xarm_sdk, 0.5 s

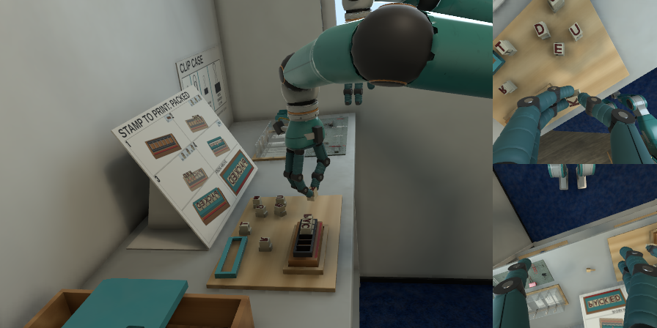R 480 0 222, 0 0 -100, 0 100 0, 126, tips 0 -75 146, 12 74 147, -12 74 147. L 526 246 84, 1 0 -100, -39 -92 0, 8, tips 0 13 145, 12 -9 144, -12 -16 147. Camera 194 975 446, 51 -78 -35, -86 -50 -15
right.set_servo_cartesian([480.1, -0.4, 221.9, 179.9, 0.0, 179.9])
right.set_gripper_position(850)
right.move_thumb(0.0, -74.9, 145.6)
right.move_index(11.5, 73.6, 146.7)
right.move_middle(-11.5, 73.6, 146.7)
left.set_servo_cartesian([526.2, 245.6, 83.9, -179.9, -0.6, -22.6])
left.set_gripper_position(54)
left.move_thumb(0.0, 12.7, 144.8)
left.move_index(11.5, -9.2, 144.3)
left.move_middle(-11.5, -15.5, 147.2)

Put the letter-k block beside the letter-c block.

right.set_servo_cartesian([480.2, -0.1, 221.9, 180.0, 0.0, 179.9])
left.set_servo_cartesian([511.9, 296.7, 94.6, -178.9, -3.9, 18.9])
left.set_gripper_position(0)
left.move_thumb(0.0, 6.5, 142.8)
left.move_index(11.5, -9.8, 144.2)
left.move_middle(-11.5, -5.5, 143.9)
